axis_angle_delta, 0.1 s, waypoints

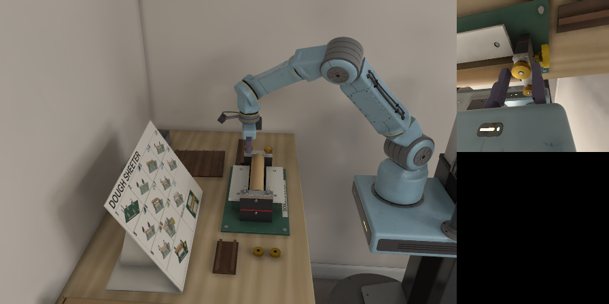R 563 -64 129, 0 0 -100, 6 -100 0, 38. Base. Camera 521 1126 783, 8 -86 -50, -100 -9 -1

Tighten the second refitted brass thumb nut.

position: 1.2 0.5 0.0; rotation: 0.00 0.00 1.00 42.8
base: 0.0 0.1 0.0
